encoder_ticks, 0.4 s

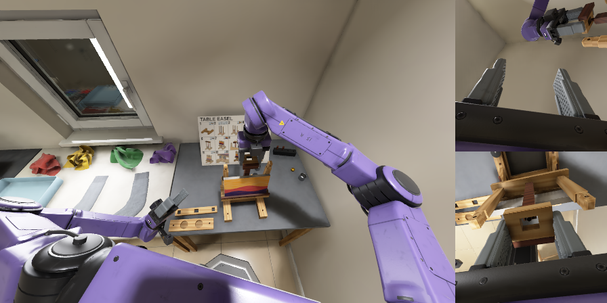R joints 83 14 108 92 33 136 7, 460 17 354, 0 0 -100, 32 -95 0, 55. L joints 36 81 74 119 80 -115 -92, 289 229 302, 44 -58 69, 76 -18 -63, 66. Torso joints 816. Base. Camera 125 18 788, 63 15 -77, 23 -97 0
2997,2206,3281,3100,2418,3600,2123,55,2458,2973,2892,3400,2961,745,1007,66,816,0,0,2048

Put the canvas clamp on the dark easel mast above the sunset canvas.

2981,2208,3277,3105,2412,3588,2131,45,2458,2973,2892,3400,2961,745,1007,66,816,0,0,2048
